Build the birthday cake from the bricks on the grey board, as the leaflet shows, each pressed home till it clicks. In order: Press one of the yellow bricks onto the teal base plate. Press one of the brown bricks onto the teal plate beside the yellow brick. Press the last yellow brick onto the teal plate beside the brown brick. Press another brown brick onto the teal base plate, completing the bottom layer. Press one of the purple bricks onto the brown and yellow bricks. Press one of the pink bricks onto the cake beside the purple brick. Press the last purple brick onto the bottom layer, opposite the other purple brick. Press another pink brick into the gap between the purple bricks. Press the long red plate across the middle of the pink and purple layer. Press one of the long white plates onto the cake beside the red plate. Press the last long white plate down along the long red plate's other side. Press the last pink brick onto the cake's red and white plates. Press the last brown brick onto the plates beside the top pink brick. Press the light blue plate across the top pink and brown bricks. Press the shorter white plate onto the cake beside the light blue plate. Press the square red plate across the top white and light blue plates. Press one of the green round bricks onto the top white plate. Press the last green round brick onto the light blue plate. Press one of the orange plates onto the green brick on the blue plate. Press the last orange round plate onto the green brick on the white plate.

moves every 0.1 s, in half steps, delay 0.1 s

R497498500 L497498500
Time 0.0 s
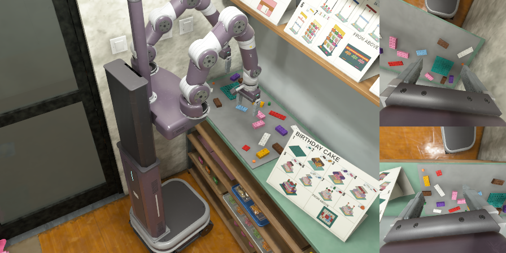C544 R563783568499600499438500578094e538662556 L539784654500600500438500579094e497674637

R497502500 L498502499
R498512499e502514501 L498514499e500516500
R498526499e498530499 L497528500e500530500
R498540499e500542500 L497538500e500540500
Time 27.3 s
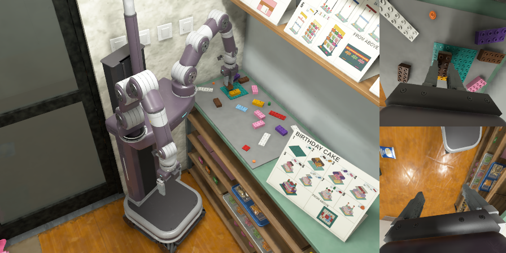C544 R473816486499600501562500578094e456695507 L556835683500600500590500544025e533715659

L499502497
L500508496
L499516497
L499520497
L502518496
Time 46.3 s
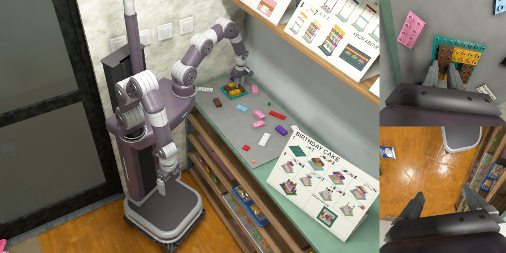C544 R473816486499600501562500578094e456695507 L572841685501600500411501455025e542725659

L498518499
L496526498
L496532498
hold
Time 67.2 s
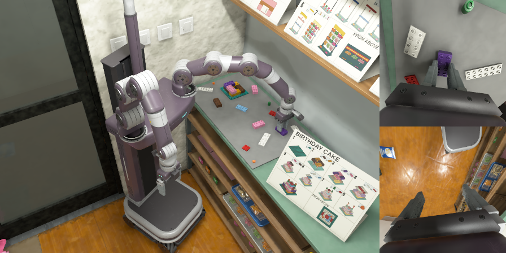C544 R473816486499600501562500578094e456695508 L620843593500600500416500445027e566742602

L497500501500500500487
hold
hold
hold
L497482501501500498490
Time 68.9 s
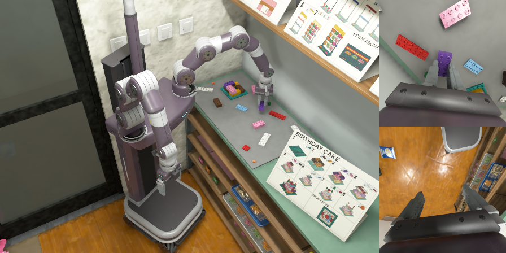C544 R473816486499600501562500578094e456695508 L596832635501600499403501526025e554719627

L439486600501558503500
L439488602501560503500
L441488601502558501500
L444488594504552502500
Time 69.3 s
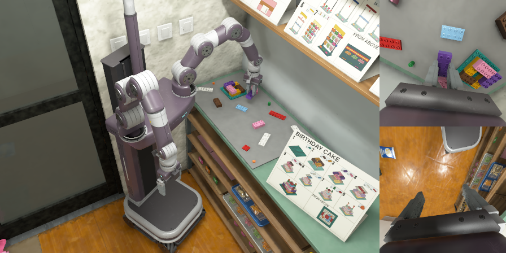C544 R473816486499600501562500578094e456695508 L584830657501600499423501564025e547715640

L451490583504546502500
L463496563502536501500
L476502542502524501500
L486504523502512501500
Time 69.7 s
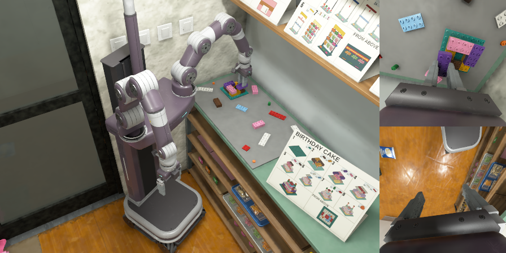C544 R473816486499600501562500578094e456695508 L574828674501600499449501586025e540715650

L495504507
L498502499
hold
hold
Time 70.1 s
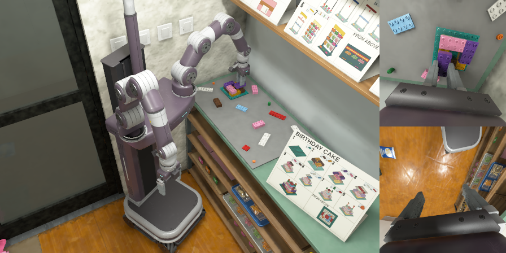C544 R473816486499600501562500578094e456695508 L573830677500600500454500589025e540716652

hold
L500504500
L501510498
L499516497
L499520497
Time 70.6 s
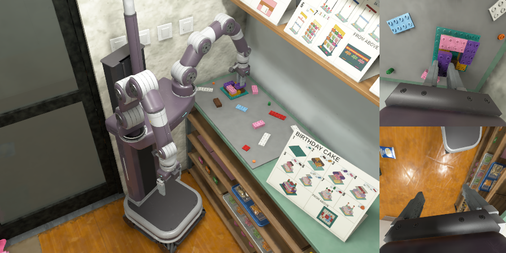C544 R473816486499600501562500578094e456695508 L573831677500600500454500589025e540717652

L494518498
L493512497
L494506498
L496504498
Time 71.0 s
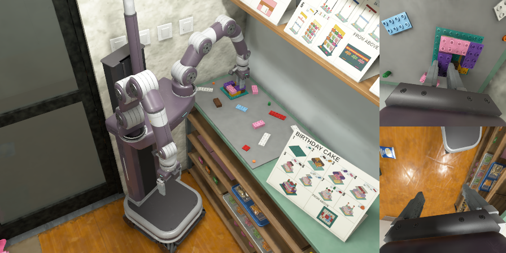C544 R473816486499600501562500578094e456695508 L573835677500600500454500589025e541719653

hold
hold
L498508499
L498518499
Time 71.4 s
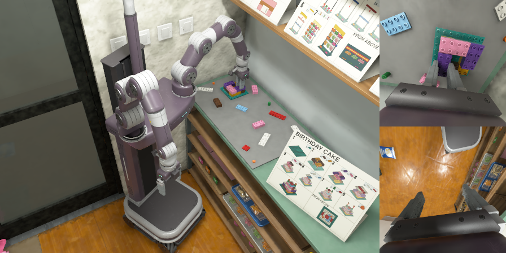C544 R473816486499600501562500578094e456695508 L573836677500600500454500589025e542720653

L498524499
L498530499
L498526499
hold
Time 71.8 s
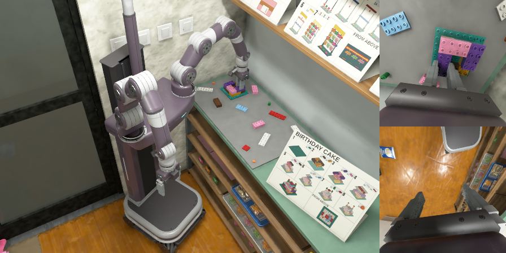C544 R473817485499600501562500578094e456695507 L573837677501600500454500589025e542721654

hold
L498512499
L498500499499500502510
L498498499499500502509
hold
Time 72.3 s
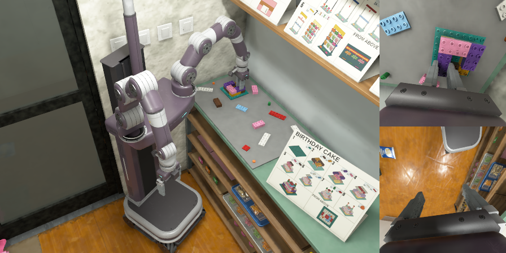C544 R473816486499600501562500578094e456695508 L573836677500600500454500589030e542721653

hold
hold
hold
hold
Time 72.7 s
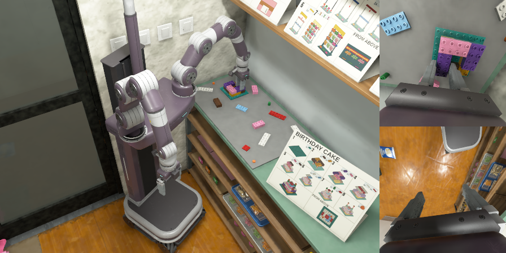C544 R473816486499600501562500578094e456695508 L573837677500600500454500589034e542721653

L498480499
L498464495
L505468472
L514480445500500500497
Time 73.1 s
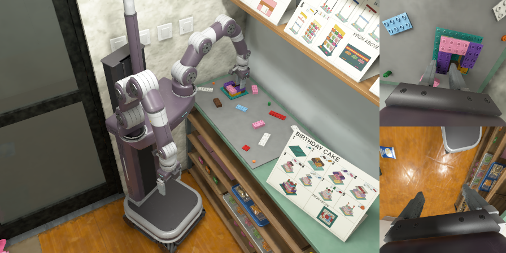C544 R473816486499600501562500578094e456695508 L573833676500600500454500589034e541718652

L525494417
L532506396
L534510386498502499500
L533510384
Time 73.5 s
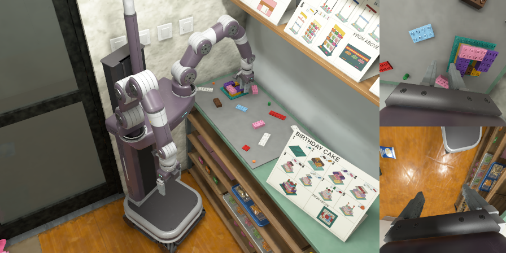C544 R473816486499600501562500578094e456695508 L578831660499600501454499589031e545715642

Re499500502 L533510384e534502434
L533510384
L532510386498502499500
L532510386
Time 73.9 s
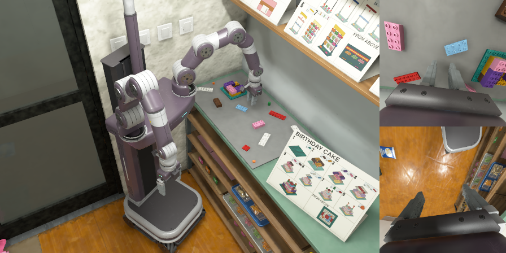C544 R473816486499600501562500578094e456695508 L586834632499600501455499589031e553716623

L531510392496502498500
L525510407
L521510429
L513510451
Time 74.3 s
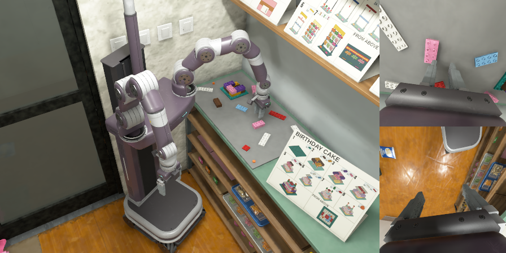C544 R473816486499600501562500578094e456695508 L592837613499600501456499590031e556719613

L505508476
L500506494
hold
hold
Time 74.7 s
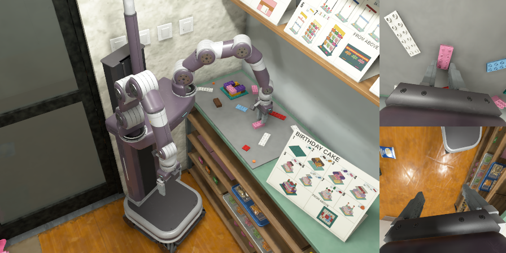C544 R473816486499600501562500578094e456695508 L593839606500600500456500590031e557722609

hold
hold
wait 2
Re494506508 L501506503500502500500
L503514503
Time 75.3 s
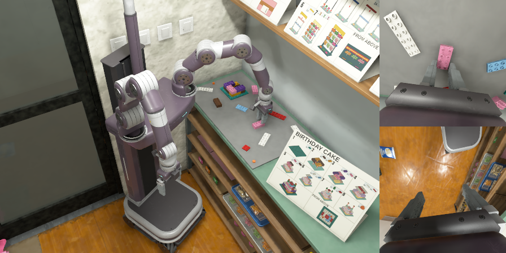C544 R473816486499600501562500578094e456695508 L593839606500600500456500590031e557722609

L501516503500502500500
L499510502
L497506501
L498502499501500498496
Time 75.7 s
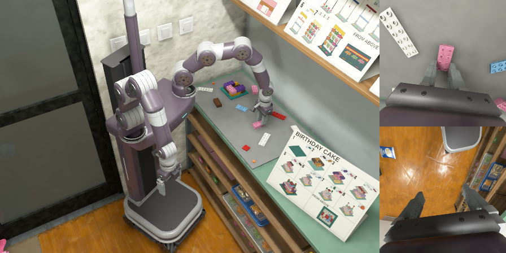C544 R473816486499600501562500578094e455696509 L594842607500600500457500590031e558725609

L498502499
L498504499
hold
hold
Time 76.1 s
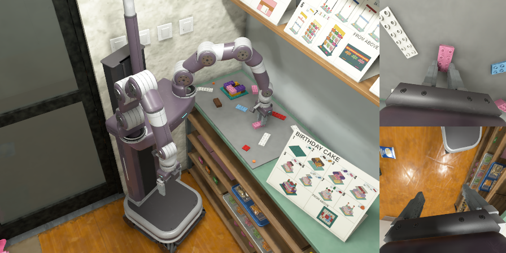C544 R473816486499600501562500578094e455696509 L594843607500600500457500590027e558725609

L497500501500500500487
hold
hold
hold
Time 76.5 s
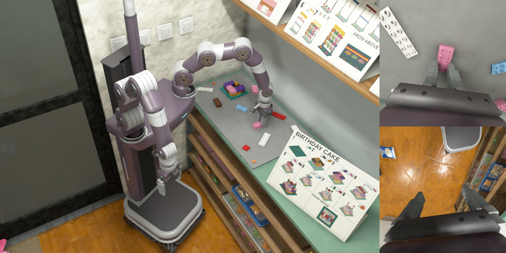C544 R473816486499600501562500578094e455696509 L594843607500600500457500590025e558725609

L497484501500500500490
L496468505500502500500
L492462525500514500500
L483466551500528500500
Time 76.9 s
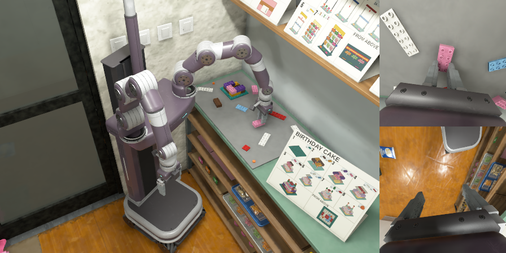C544 R473816486499600501562500578094e455696509 L594839607500600500459500591025e557723609

L476472581500544500500
L471478603502554501500
L468480610502560501500
L467478612504562502500
